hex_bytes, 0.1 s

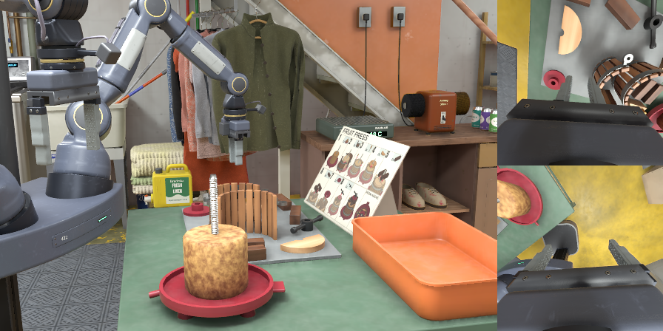R -276 160 860, 0 100 0, -34 0 -94, 110. L -43 348 1653, 0 100 0, 41 0 -91, 30. Base. Camera 1314, 0 22 98, 100 2 0

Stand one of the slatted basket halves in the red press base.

80080080080080080000079F8667FE800800800B90800800800
